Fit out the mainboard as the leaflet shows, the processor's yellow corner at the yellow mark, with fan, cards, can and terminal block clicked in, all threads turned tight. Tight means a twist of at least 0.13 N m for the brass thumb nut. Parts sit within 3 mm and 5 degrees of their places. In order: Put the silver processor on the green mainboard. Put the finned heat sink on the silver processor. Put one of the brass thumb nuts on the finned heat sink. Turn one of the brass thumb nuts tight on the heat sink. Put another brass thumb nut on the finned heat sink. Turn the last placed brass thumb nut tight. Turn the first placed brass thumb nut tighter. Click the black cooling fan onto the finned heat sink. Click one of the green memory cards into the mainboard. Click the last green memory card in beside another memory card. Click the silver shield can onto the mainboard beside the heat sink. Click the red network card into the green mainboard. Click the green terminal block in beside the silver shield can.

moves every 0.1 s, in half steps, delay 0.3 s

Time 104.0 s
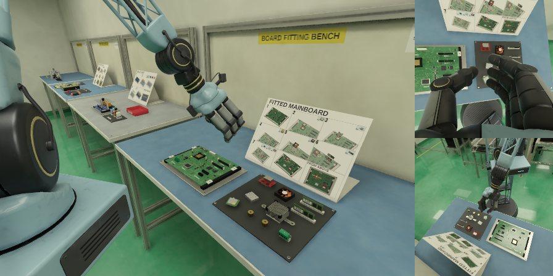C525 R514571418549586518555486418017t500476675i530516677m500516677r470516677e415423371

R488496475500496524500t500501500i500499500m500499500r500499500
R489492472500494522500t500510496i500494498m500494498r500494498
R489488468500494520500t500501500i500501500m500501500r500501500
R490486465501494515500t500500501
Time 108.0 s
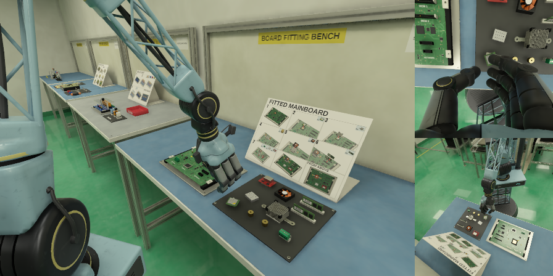C525 R508607402521596518564500423013t500481676i530517678m500517678r470517678e432453344

R509504500492468497500
R509506500488458497500
R509508500485446496500
R509510500483438497500
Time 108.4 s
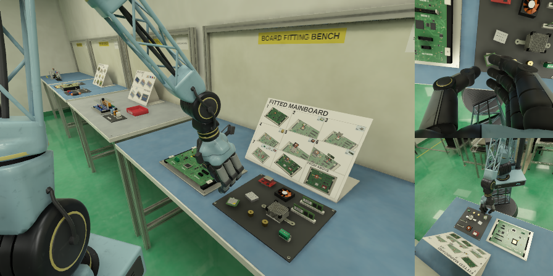C525 R509607402520596517573497432013t500481676i530517678m500517678r470517678e433454345

R511510499484434499500
R511510499486434498500
R511510499486434498500
R511510499487434500500
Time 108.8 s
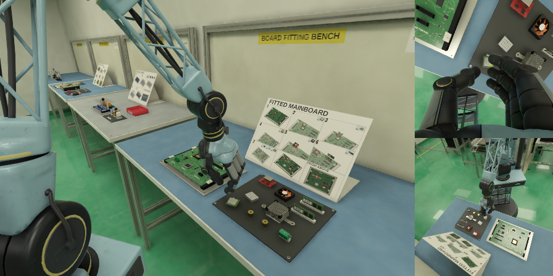C525 R511609402516598513594489469013t500481676i530517678m500517678r470517678e437455348

R512510501487434500500
R511510499489434501500
R509510500489434501500
R511512499489434501500
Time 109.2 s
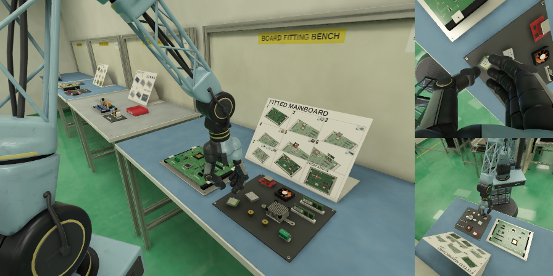C525 R513611402511599510598488517013t500481676i530517678m500517678r470517678e442456351

R512512501490432502500
R511510499491434504500
R509512500493440503500
R509510500495448503500
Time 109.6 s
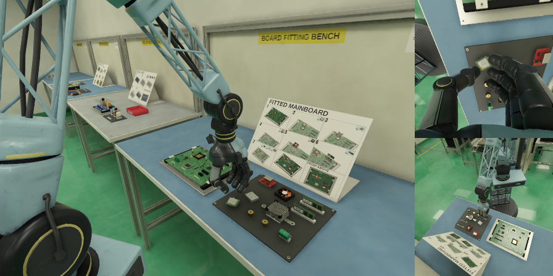C525 R515613402506600506579492561013t500481676i530517678m500517678r470517678e447458353

R506512499496464502500
R506516499498478501500
R503512501500490500500
R500504500500496500500
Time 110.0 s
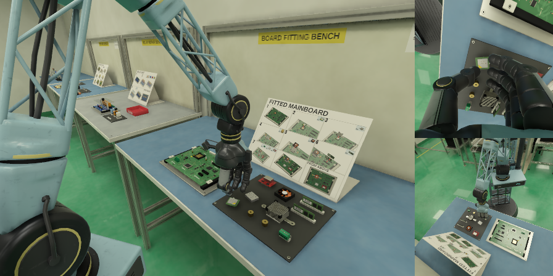C525 R517616402502600503552496585013t500481676i530517678m500517678r470517678e452460355

hold
hold
R501510502
R499520503
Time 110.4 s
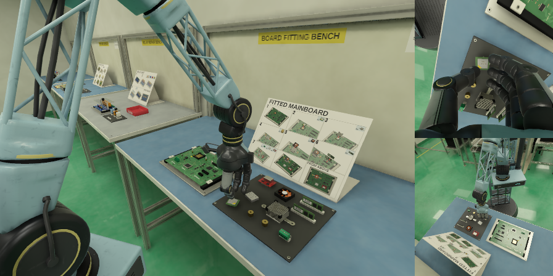C525 R517617402502600503547497588013t500481676i530517678m500517678r470517678e454460356

R499528503
R498526501
R499520498
R500514500
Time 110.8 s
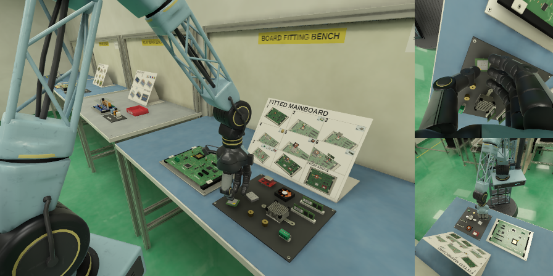C525 R517621402502600503548497588013t500481676i530517678m500517678r470517678e455461358

R500510500
R500506500
R501504497
hold
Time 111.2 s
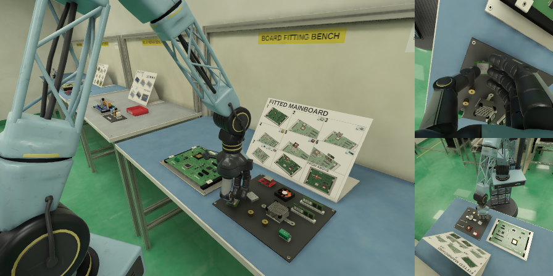C525 R517624402502600503547497588013t500481676i530517678m500517678r470517678e457463360

Rt500503500i500497500m500497500r500497500
Rt500505500i500495500m500495500r500495500
hold
Rt500505500i500495500m500494500r500495500
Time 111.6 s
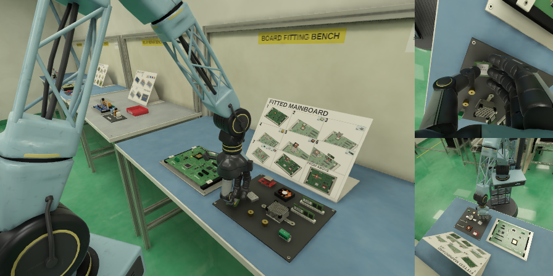C525 R517625402502600503547497588013t500481676i530517678m500517678r470517678e458463360

R500502500t500505500i500495500m500497499r500495500
Rt500505500i500495500m500498499r500495500
Rt500501500i500498500m500496499r500499500
Rt500503498m500494498
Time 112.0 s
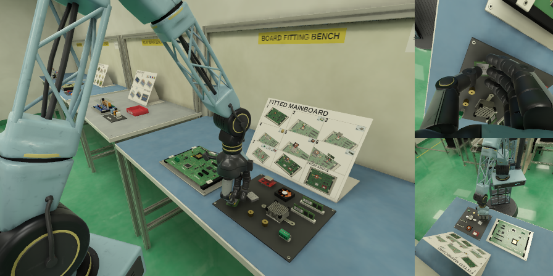C525 R517624402502600503548497588008t500485676i530511678m500516679r470511678e457463360

Rt500506497i500500499m500493498r500499499
Rr500499499
hold
hold
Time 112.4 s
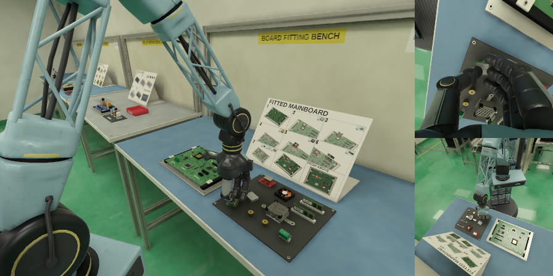C525 R517624402502600503548497588008t500485676i530509678m500516679r470509678e457463360

R500500500
R500498500
R500492500
R500486500
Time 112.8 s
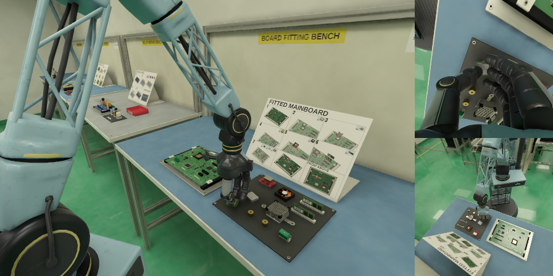C525 R517624402502600503548497588008t500486676i530509677m500517680r470508677e457463360

R500480500i500499500m500494498
R500476500
R500478500
hold
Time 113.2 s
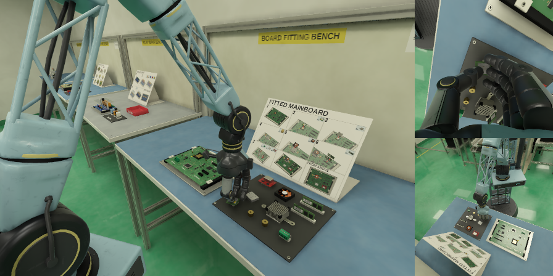C525 R517622402502600503548497588005t500487675i530509677m500515679r470508677e456462359

hold
hold
hold
R495486509503504496500
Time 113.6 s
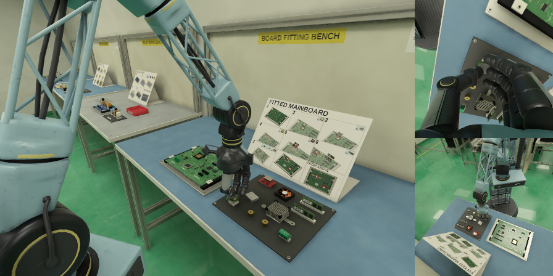C525 R517619402502600503548497588005t500487675i530508677m500515679r470508677e455461357

R492472520506508493500
R482462537513520490500
R475466554520536486500
R469472570527550487500
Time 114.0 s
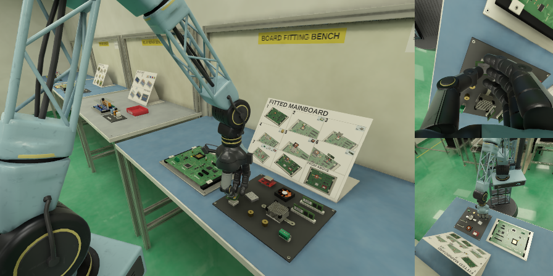C525 R516617404504600505550494587005t500487675i530508677m500515679r470508677e452460355

R465476581530558493500
R467482584526562503500
R466486587522564509500
R467490589520564515500
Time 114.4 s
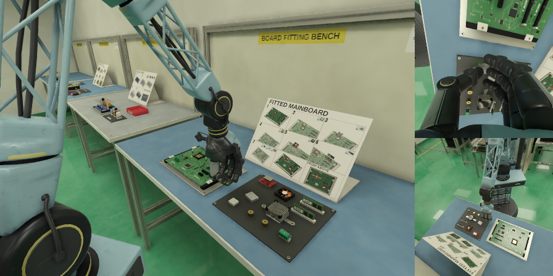C525 R511610417516597518573476564005t500487675i530508677m500515679r470508677e443457352

R464492588519564517500
R466494587518564520500
R466496587517564521500
R466498587517564521500
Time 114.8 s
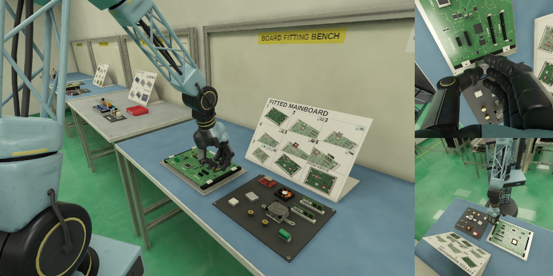C525 R504608436517596524595478521005t500487675i530508677m500515679r470508677e437458359

R465502590514564520500
R467506589510564522500e458532571
R467508589504562522500
R470510585491558524500
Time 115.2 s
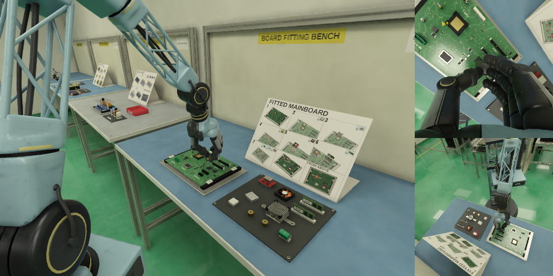C525 R496608454515595527596493474005t500487675i530508677m500515679r470508677e432462370

R471514580480554523500
R475520574471546518500e475576605
R479526563467538515500e505576595
R489532543474524510500e528558569
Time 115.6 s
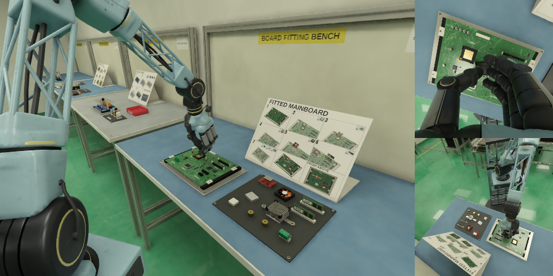C525 R490610471509598517577504436005t500487675i530508677m500515679r470508677e422473389

R494536525486510507500e528540544
R498526510495502503500e515520522
hold
hold
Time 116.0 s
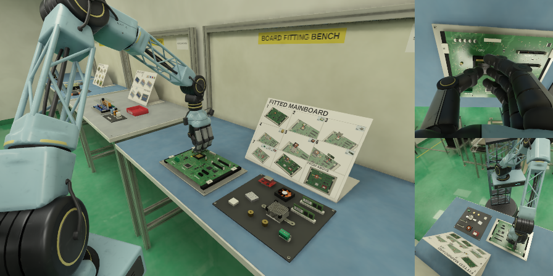C525 R486616480503600497563496423005t500487675i530508677m500515679r470508677e424485404

hold
R497508499
R495514498
R496514500498500501500
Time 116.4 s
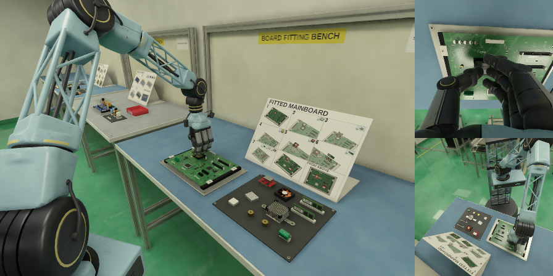C525 R486618481502600497563496423005t500487675i530508677m500515679r470508677e425486405

R498508501
R500508500
R499506498
R499506498
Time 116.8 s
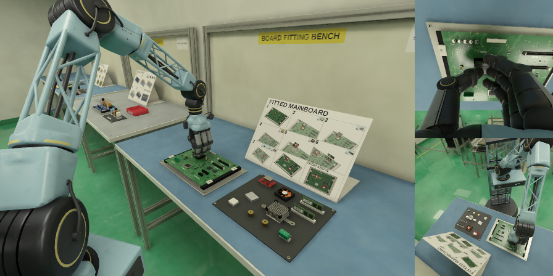C525 R485620481502600496563496423005t500487675i530508677m500515679r470508677e425487406

R500506500
R498506501
hold
R496506497
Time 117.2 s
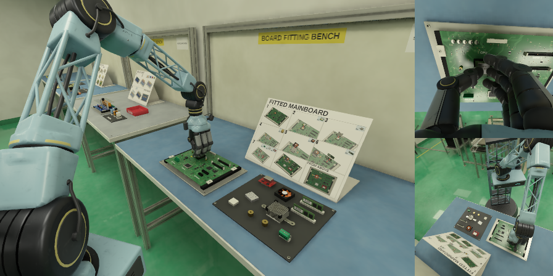C525 R485621481502600496563496423005t500487675i530508677m500515679r470508677e425488407

R500506496
R501506497
R502506499
R501506502
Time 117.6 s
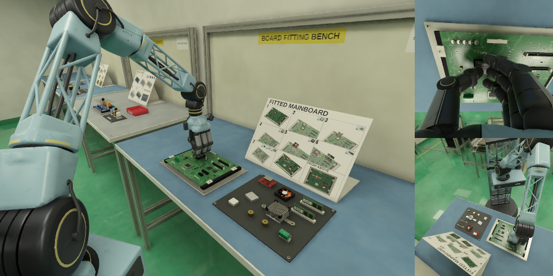C525 R486621481502600496564496423005t500487675i530508677m500515679r470508677e425488407

R499504503
hold
R500504500
hold
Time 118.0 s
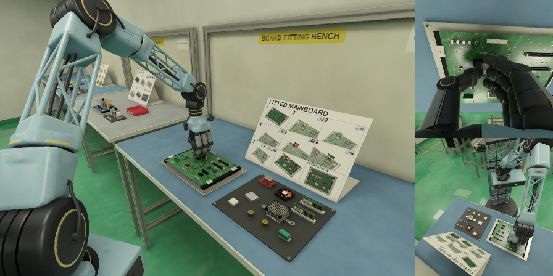C525 R485622481502600496563496423005t500487675i530508677m500515679r470508677e425488407

hold
Rt500504498i500501500m500494498
Rt500500499i500504500m500497498r500504500
Rt500495500i500508501m500501499r500507501
Rt500494500i500509501m500502499r500508501
Rt500493501
Rt500493501m500502500
R498498501t500493502i500501500
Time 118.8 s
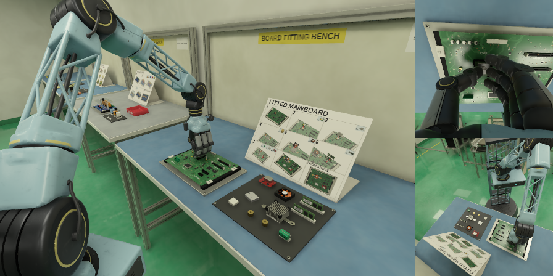C525 R486622481502600496563496423007t500486674i530514678m500515678r470514678e425488407

R498494501
R500488500t500495502
R502480499t500500501
R500476500t500502500
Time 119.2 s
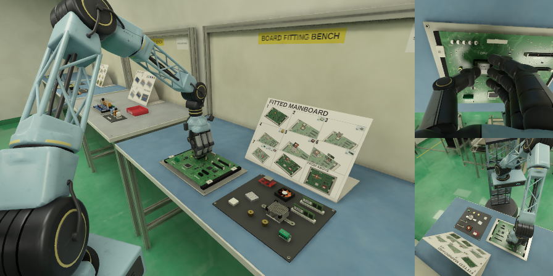C525 R485621481502600496563496423015t500479676i530517678m500517678r470517678e425488407

R500472500
R500476500
hold
hold
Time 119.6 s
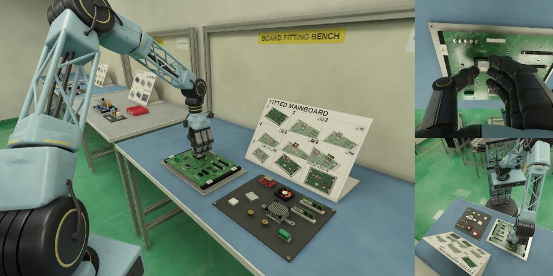C525 R485617481502600496563496423015t500479676i530517678m500517678r470517678e424486405

R500500500
hold
R504492494504500498500t500497500i500504500m500503500r500504500
R508480485508500498500t500494500i500507500m500507500r500507500
R519470466517500494500t500491500i500510500m500510500r500510500e494456450
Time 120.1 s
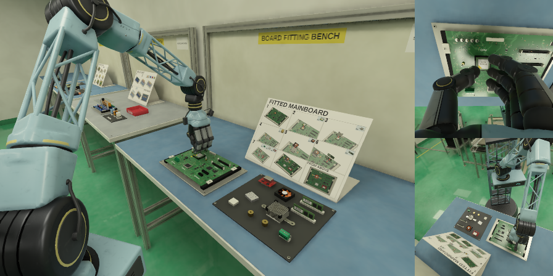C525 R485615481502600496563496423014t500480676i530517678m500517678r470517678e424485404

R535470443528500489500t500489499i500511500m500511500r500512500e496436422
R545474423535500486500t500488499i500512500m500512500r500512500e510424400
R557476406535500486500t500487500i500512500m500512500r500512500
R566482396528500484500t500487500i500512500m500512500r500512500
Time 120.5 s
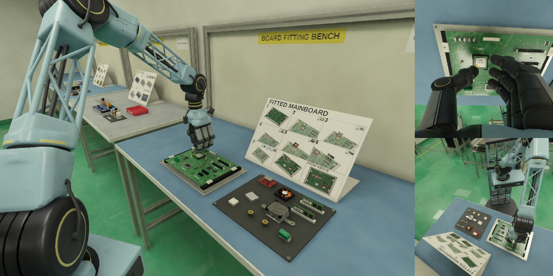C525 R488611477505600505563500423027t500474676i530524678m500524678r470524678e424477395

R568488392515500489500t500488500i500511500m500511500r500511500
R567492395503500492500
R571494398497502495500
R573496397493502494500r500502500
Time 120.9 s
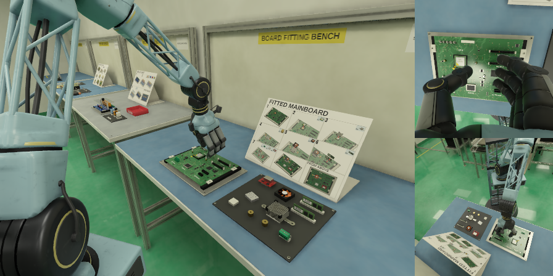C525 R501607458515595527565511424055t500460676i530538678m500538678r470538678e431464374

R572498395493502494500
R570502396493502494500
R572506395493502494500
R572508395492502497500
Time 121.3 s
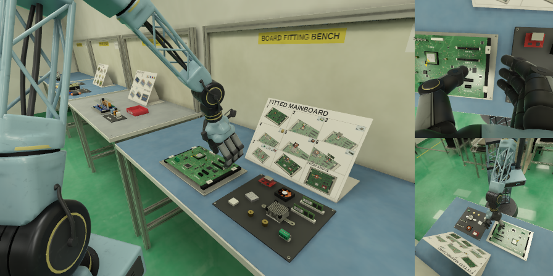C525 R516605436519595525564507424066t500454676i530543678m500543678r470543678e437460365

R571510398492502497500
R571512398490502498500
R571518398491500500500
R569522403494500501500
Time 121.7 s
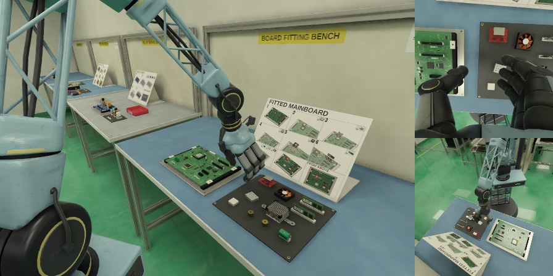C525 R530607415522595521564502423066t500454676i530544678m500544678r470544678e444459360

R559528414497500504500
R545532432
R529536458
R516532477
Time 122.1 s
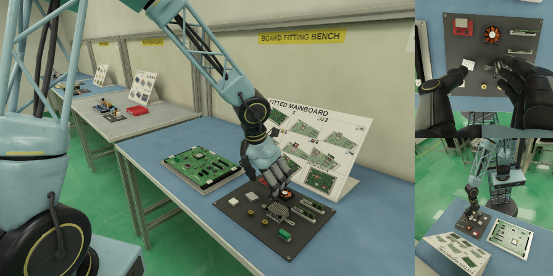C525 R545611394521596517564499423066t500454676i530544678m500544678r470544678e454461358

R503520492500500500500
R501506497
hold
hold
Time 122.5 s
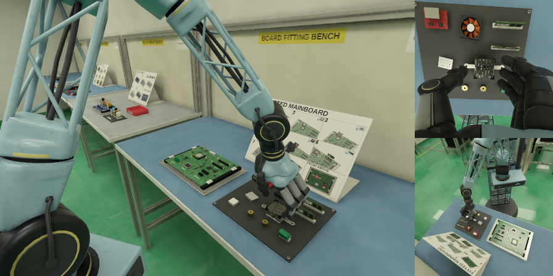C525 R550617386520597516564500423066t500454676i530544678m500544678r470544678e462463358

R500510500
R502520499
R502526499
R500524500
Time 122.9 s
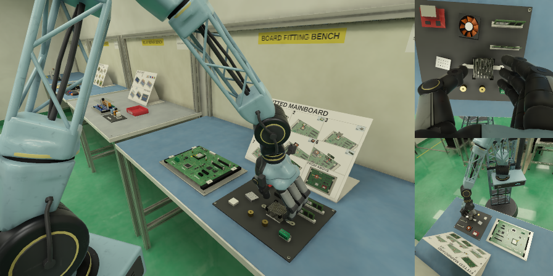C525 R550618386520597517564500423066t500454676i530544678m500544678r470544678e462463358

R499518498
R500514500
R500510500
R500506500
